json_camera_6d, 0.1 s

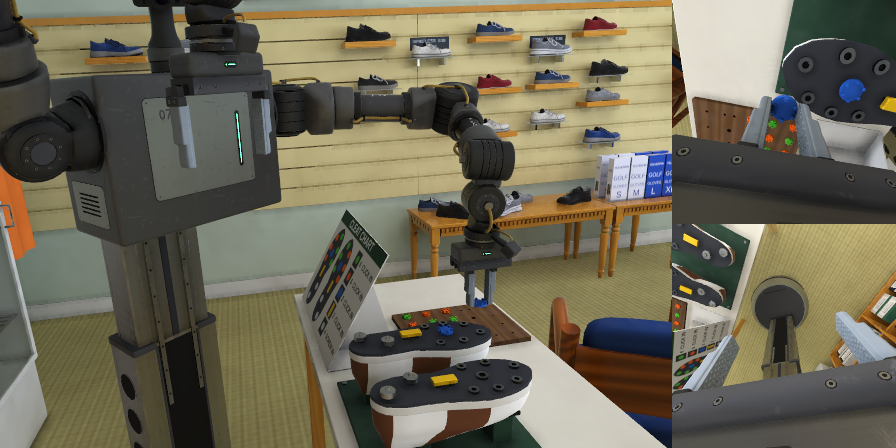R -141 -95 661, 5 96 28, -65 24 -72, 110. L 294 153 1042, 5 96 29, -98 10 -17, 29. Base. Camera 1442, -5 -96 -28
{"right": {"position": [-0.141, -0.095, 0.661], "rotation": [0.755, 0.147, -0.639, -0.654, 0.242, -0.717], "gripper": 0.110}, "left": {"position": [0.294, 0.153, 1.042], "rotation": [0.187, 0.273, -0.944, -0.981, 0.099, -0.165], "gripper": 0.029}, "base": [0.000, 0.000, 0.000]}

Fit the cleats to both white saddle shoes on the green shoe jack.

{"right": {"position": [-0.141, -0.095, 0.661], "rotation": [0.755, 0.147, -0.639, -0.653, 0.243, -0.717], "gripper": 0.110}, "left": {"position": [0.279, 0.171, 0.982], "rotation": [0.178, 0.266, -0.948, -0.983, 0.100, -0.156], "gripper": 0.000}, "base": [0.000, 0.000, 0.000]}
